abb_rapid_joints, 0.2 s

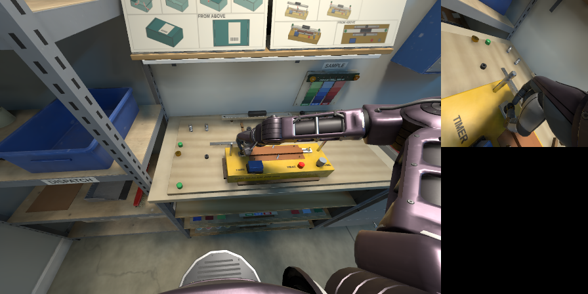R joints 105 48 -123 118 53 -43 63, 495 -119 97, 0 0 -100, 91 42 0, 6, tips 15 24 91, 15 47 92, 5 37 55, -9 35 48, -18 35 44. Torso joints 685. Base. Camera 129 -8 544, 66 -4 -75, -7 -100 0
MoveAbsJ [105.4,48.4,-123.2,117.5,53.4,-42.9,63.2], vmax, fine, tool0;
g_MoveTo 5.7;
Set_thumb [15.1,23.7,91.2];
Set_index [15.3,47.1,92.3];
Set_middle [5.3,36.9,54.7];
Set_ring [-8.5,35.3,48.3];
Set_little [-18.2,34.8,43.5];
Set_torso [685.2];
Set_base [0.0,0.0,0.0];

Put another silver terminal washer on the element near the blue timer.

MoveAbsJ [104.8,48.3,-123.1,117.5,52.6,-42.9,63.5], vmax, fine, tool0;
g_MoveTo 0.0;
Set_thumb [14.5,26.8,88.6];
Set_index [17.0,41.1,89.3];
Set_middle [5.2,36.9,54.8];
Set_ring [-8.6,35.4,48.1];
Set_little [-17.9,34.8,43.5];
Set_base [0.0,-0.1,0.0];
